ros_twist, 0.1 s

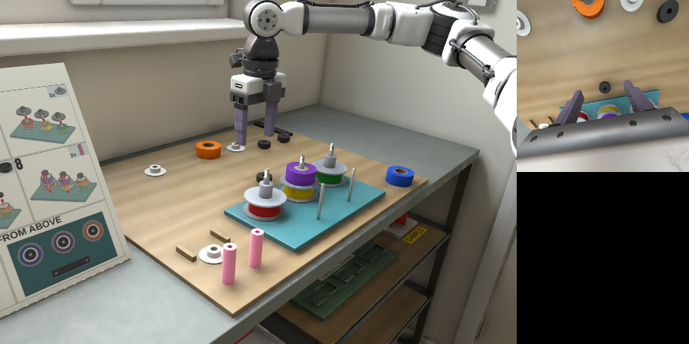R 738 41 105, -1 0 -100, 1 -100 0, 74. Base. Camera 185 676 404, 59 -70 -41, -74 -67 7

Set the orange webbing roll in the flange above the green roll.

twist: {linear: {x: 0.225, y: -0.010, z: -0.032}, angular: {x: 0.00, y: 0.00, z: 0.00}}
gripper: {position: 0.074}
cmd_vel: {linear: {x: 0.000, y: 0.000}, angular: {z: 0.00}}
